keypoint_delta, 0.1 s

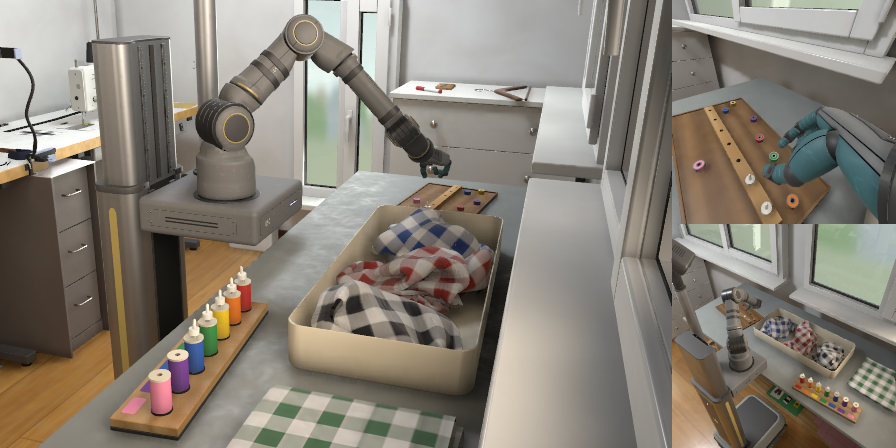R 260 449 1727, -4 78 63, 100 0 6, 16, tips 13 19 105, 13 59 105, 5 36 62. Base. Camera 580, 1 32 95, 100 -2 0

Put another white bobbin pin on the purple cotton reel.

R504556535493499500501499503t500500500i500500500m500500500 B500500500
